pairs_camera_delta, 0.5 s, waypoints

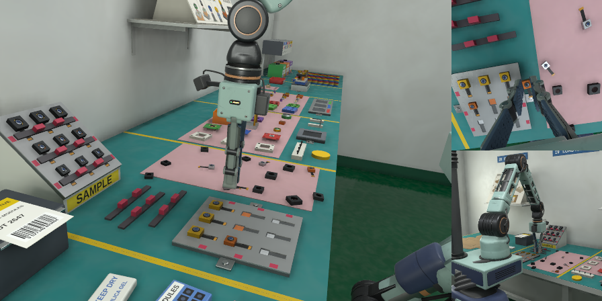R 12 47 671, -9 93 35, 23 -32 92, 16. Base. Camera 330, 8 -94 -34

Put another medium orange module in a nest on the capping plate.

position x=+11 y=+47 z=-90 rotation rx=-1.0 ry=+4.5 rz=+1.2 grip=-6 | base forward=+0 left=+0 turn_left=+0.0
